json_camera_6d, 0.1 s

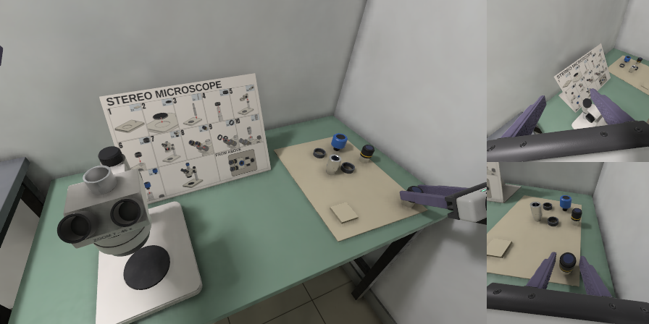R 459 82 626, -26 0 96, 94 -23 26, 54. L -345 -134 275, 20 0 98, 97 17 -20, 103. Base. Camera 1246, 0 -75 -66
{"right": {"position": [0.459, 0.082, 0.626], "rotation": [-0.218, -0.974, -0.057, 0.940, -0.225, 0.258], "gripper": 0.054}, "left": {"position": [-0.345, -0.134, 0.275], "rotation": [0.166, -0.985, -0.036, 0.966, 0.170, -0.196], "gripper": 0.103}, "base": [0.000, 0.000, 0.000]}

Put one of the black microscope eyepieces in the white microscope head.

{"right": {"position": [0.459, 0.082, 0.625], "rotation": [-0.221, -0.974, -0.056, 0.940, -0.228, 0.255], "gripper": 0.054}, "left": {"position": [-0.345, -0.134, 0.275], "rotation": [0.166, -0.986, -0.036, 0.966, 0.170, -0.196], "gripper": 0.103}, "base": [0.000, 0.000, 0.000]}
